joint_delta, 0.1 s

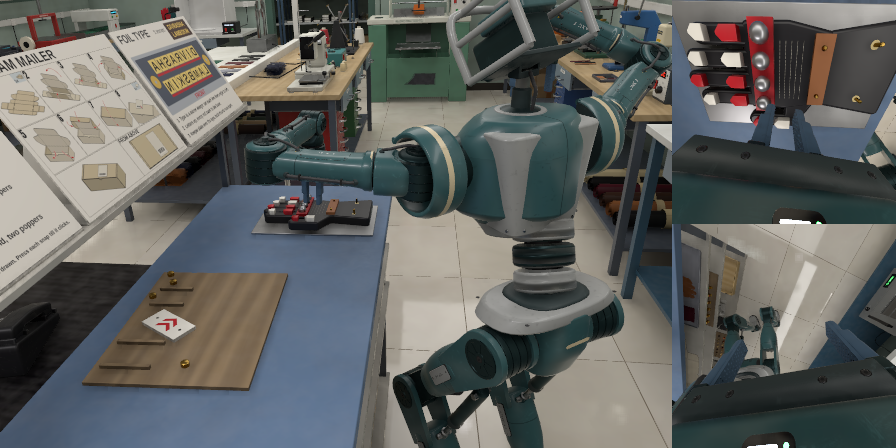R joints 149 66 -107 112 -53 115 -130, 312 -310 321, 0 0 -100, 0 -100 0, 110. L joints 95 55 -94 100 90 -91 0, 473 278 81, 2 5 -100, -72 -70 -4, 26. Torso joints 317. Base. Camera -787 800 646, 82 -38 -43, -44 -90 -5

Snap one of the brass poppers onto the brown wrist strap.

L501587501521466488333500 B500500500
